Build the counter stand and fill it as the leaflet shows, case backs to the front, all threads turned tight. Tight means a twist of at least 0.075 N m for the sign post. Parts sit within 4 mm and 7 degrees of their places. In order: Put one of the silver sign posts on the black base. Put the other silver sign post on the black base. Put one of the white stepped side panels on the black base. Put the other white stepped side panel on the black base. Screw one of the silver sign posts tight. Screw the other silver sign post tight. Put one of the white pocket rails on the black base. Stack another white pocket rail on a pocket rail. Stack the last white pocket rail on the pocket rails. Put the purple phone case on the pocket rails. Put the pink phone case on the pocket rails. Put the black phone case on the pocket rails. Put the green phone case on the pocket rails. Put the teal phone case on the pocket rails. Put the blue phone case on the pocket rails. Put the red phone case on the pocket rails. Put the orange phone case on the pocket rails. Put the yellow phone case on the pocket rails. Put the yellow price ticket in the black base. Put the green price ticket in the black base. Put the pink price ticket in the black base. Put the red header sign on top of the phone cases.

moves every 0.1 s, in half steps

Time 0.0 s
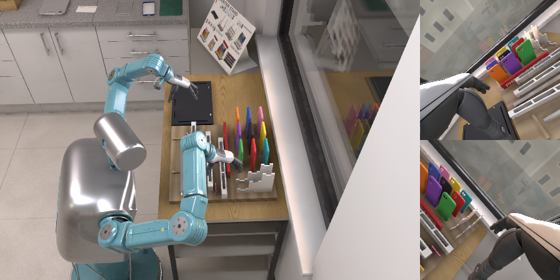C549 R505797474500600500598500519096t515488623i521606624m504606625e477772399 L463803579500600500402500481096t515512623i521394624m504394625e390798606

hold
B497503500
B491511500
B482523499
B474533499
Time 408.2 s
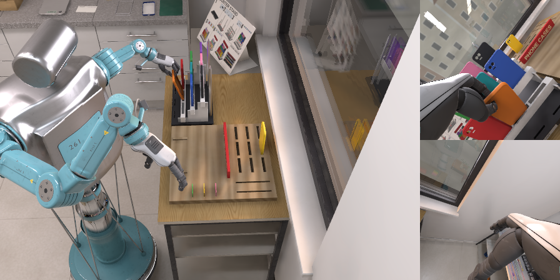C549 R464714407500600500584500446096t515488623i521606624m504606625e396716397 L448815636525596512403524510000t517456621i521443623m504446623e362774586

L525498495501500518500
L524498494500500516500
L523500492499500514500
L521500493498500513500
L514504504493500508500
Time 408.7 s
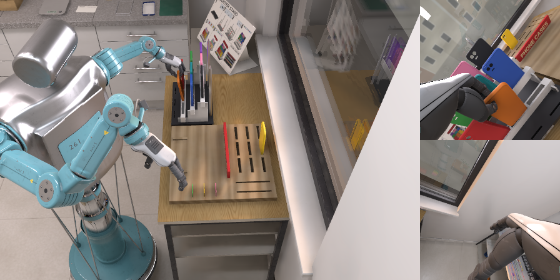C549 R464714407500600500584500446096t515488623i521606624m504606625e396716397 L454815635512599511401511510000t517456621i521443623m504446623e366770593

L506506515489500504500
L504508523485500502500
L502508524484502500500
L504508523484502500500
L503508521486500499500
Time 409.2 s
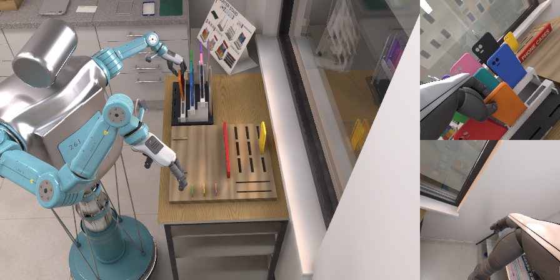C549 R464714407500600500584500446096t515488623i521606624m504606625e396716397 L455817640511599497401511509000t517456621i521443623m504446623e373769598

L499514514494500497500
L495518507502500495500
L496514500
hold
L500502500
hold
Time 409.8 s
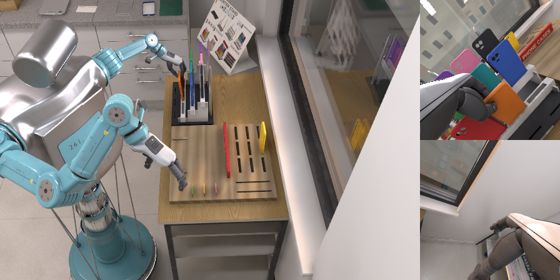C549 R464714407500600500584500446096t515488623i521606624m504606625e396716397 L454820641514599496401514509000t517456621i521443623m504446623e375771598

hold
Lt499502502i499497500m500497500
Lm501497500
Lm501497500
Li499497500m501497500
Li500497500m500497500
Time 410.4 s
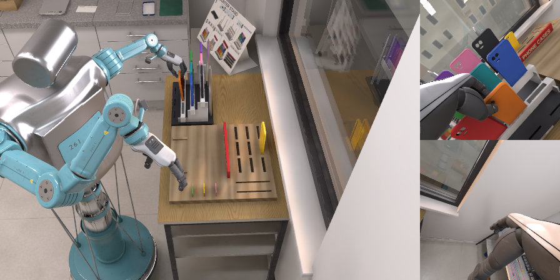C549 R464714407500600500584500446096t515488623i521606624m504606625e396716397 L454820641513599496401514509002t516458623i520440623m505442623e375771598

Lm500497500
Li501496501m500497500
Li501495501m500496500
Li501494502m500496501
Li500494501m500495501
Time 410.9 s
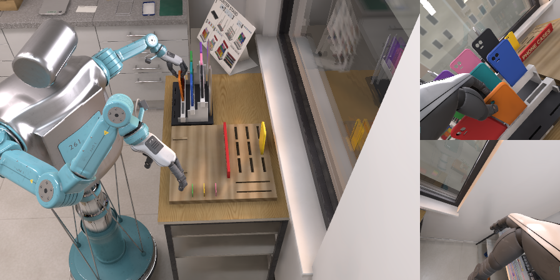C549 R464714407500600500584500446096t515488623i521606624m504606625e396716397 L454820641513599496401514509008t516458623i521434624m505437624e375771598

Li500495501m500495501
Li500496500m500496501
Li500496500m500495501
L500498500500500491500i500496500m500496501
L498494501499500478500m500496500
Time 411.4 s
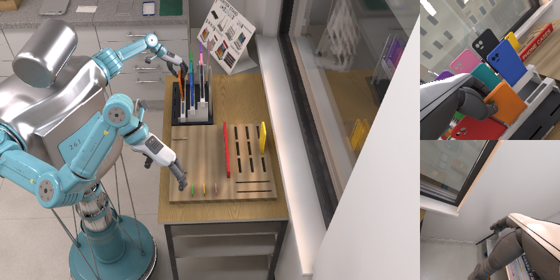C549 R464714407500600500584500446096t515488623i521606624m504606625e396716397 L454820641516599496402516509015t516458623i521427625m504429625e375771597

L496492500500500468500m500497500
L493492499501500465500
L496492500501500465500
L497492499500500463500
L502492499500500463500
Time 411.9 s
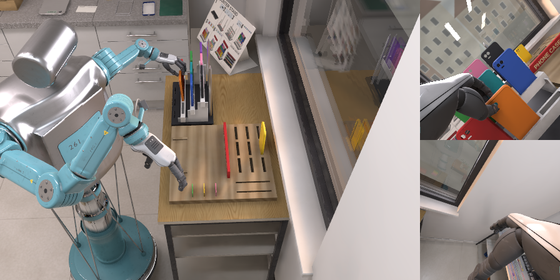C549 R464714407500600500584500446096t515488623i521606624m504606625e396716397 L454817641545589497411545509017t516458623i521425625m504427625e374779589

L507494501502500462500
L513498502501500465500
L519500501500500470500
L516500500500500479500
L509502500
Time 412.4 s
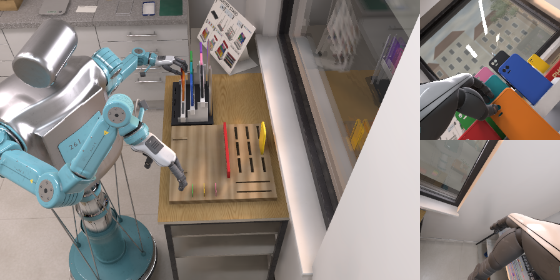C549 R464714407500600500584500446096t515488623i521606624m504606625e396716397 L458816641568573497427568510017t516458623i521425625m504427625e381785585

L497500499
L488498500
L482496501
L482496501
L484494500
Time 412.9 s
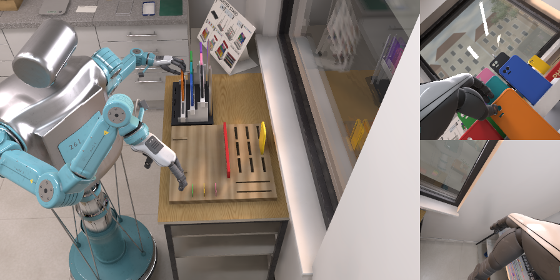C549 R464714407500600500584500446096t515488623i521606624m504606625e396716397 L456816641569573498428568510017t516458623i521425625m504427625e380785584

L490492499
L495486498
L496478500
L496480500
L498488501
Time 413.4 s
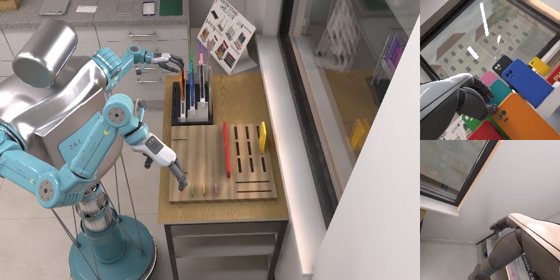C549 R464714407500600500584500446096t515488623i521606624m504606625e396716397 L454812641568573498428568510017t516458623i521425625m504427625e377785584

hold
hold
hold
L509480479500502504500t499516501i500507500m500506500
L517462456501502511500
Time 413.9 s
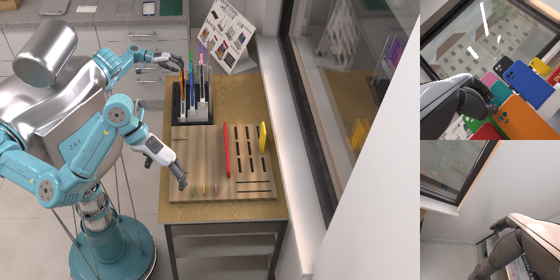C549 R464714408500600500584500446096t515488623i521606624m504606625e396716397 L454810640568574497427568510019t516461623i521426625m504428625e376785583

L526450431503504517500
L533448415502506520500e452484488
L538446408500506521500
L538446408500506521500
L539446405499506519500
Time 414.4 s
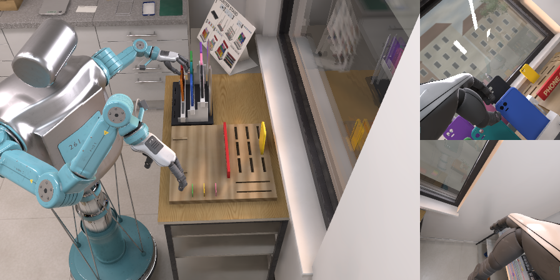C549 R464714407500600500584500446096t515488623i521606624m504606625e396716397 L461798621555583496418555514027t515474624i521432625m504432625e365780581

L539448405499506519500
L546454406499504519500
L555464410497504520500
L570484420495502519500e563494547
L582506429495502519500e587506541
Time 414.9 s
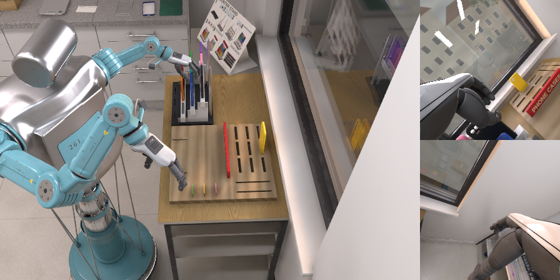C549 R463714407500600500584500446096t515488623i521606624m504606625e396716397 L475787596537593493409538517027t515474624i521432625m504432625e370775591

L590524441495500516500
L593534448497500515500
L594538450494500515500
L595538452494498515500
L595538452493498513500
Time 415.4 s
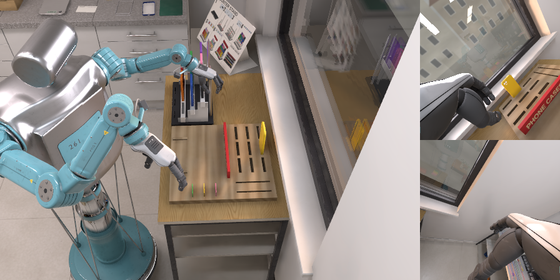C549 R464714407500600500584500446096t515488623i521606624m504606625e396716397 L499796581523597489404525515027t515474624i521432625m504432625e397777597

L595540452493498513500
L595540452493496513500
L593540453492494511500
L592538451492494511500
L594540450491494509500
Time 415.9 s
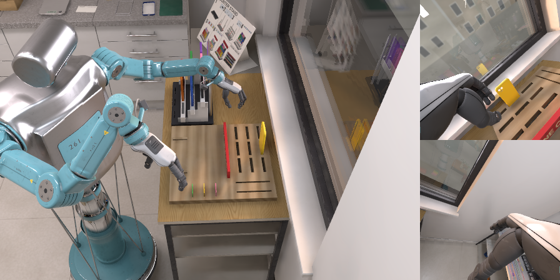C549 R464714407500600500584500446096t515488623i521606624m504606625e396716397 L523806569512598484402514511027t515474624i521432625m504432625e424775593

L594540450491494509500
L594540450490494510500
L595540452489492509500
L590540452490492508500
L572532457492494507500
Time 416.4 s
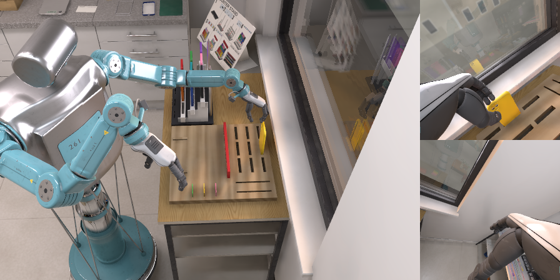C549 R464714407500600500584500446096t515488623i521606624m504606625e396716397 L547816557504597477400505504027t515474624i521432625m504432625e449771576

L552522466493496504500
L528512480
hold
hold
hold
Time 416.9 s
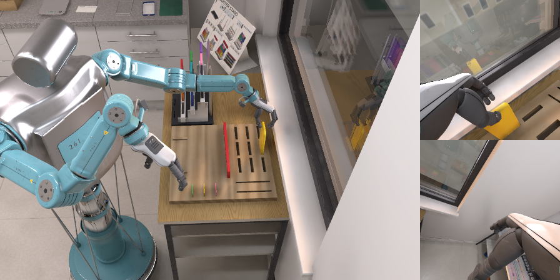C549 R464714407500600500584500446096t515488623i521606624m504606625e396716397 L554819553503597474400503502027t515474624i521432625m504432625e457767567

L500502500
hold
hold
hold
L496512497
L493526495
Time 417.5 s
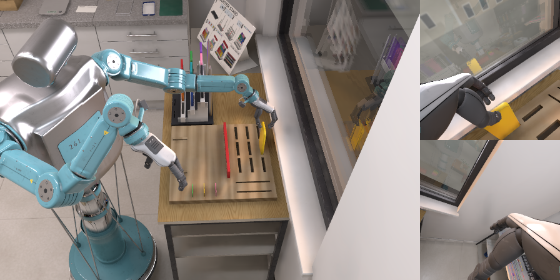C549 R464714407500600500584500446096t515488623i521606624m504606625e396716397 L554820553503597474400504502027t515474624i521432625m504432625e457768567

L491532496
L493530499
L494530501
L493528499
L496518500
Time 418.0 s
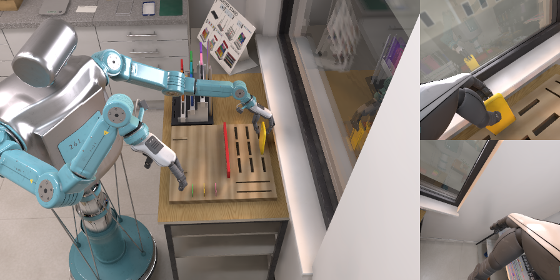C549 R464714407500600500584500446096t515488623i521606624m504606625e396716397 L552828552503597474400504502027t515474624i521432625m504432625e456770565

hold
L500500500
hold
hold
Lt500497501i501503501m499503501
Lt501490498i501506499
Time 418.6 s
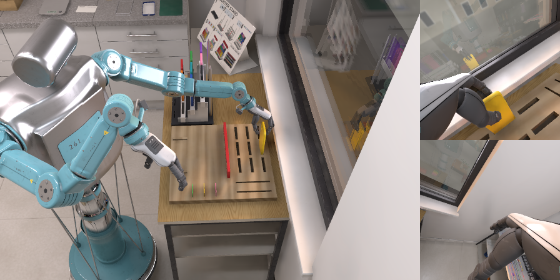C549 R464714407500600500584500446096t515488623i521606624m504606625e396716397 L552829552503597474400504502024t515473625i521433626m504434626e456770565

Lt501490498m499503500
Lt501490498i500506499m500505499
Lt501491498i500506498
Lt501492498i500506498m500504499
Lt502492498i500506498m500504499
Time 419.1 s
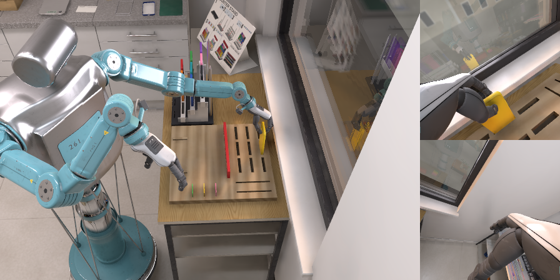C549 R464714407500600500584500446096t515488623i521606624m504606625e396716397 L552829552503597474400504502002t517458621i522443623m504440625e456770565

Lt502493498i499506498m500504499
Lt501492498m501504499
Lt500491497m501504499
Lm500504499
Lm500505499
Lm500505498
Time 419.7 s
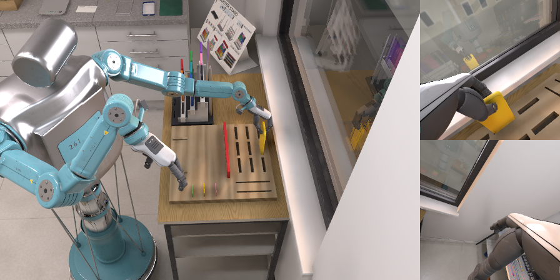C549 R464714407500600500584500446096t515488623i521606624m504606625e396716397 L552829552503597474400504502000t517456622i521444623m504444624e456770565

L500488500m500506497
L500464500
L496442500
L488430502
L466436512499500498500
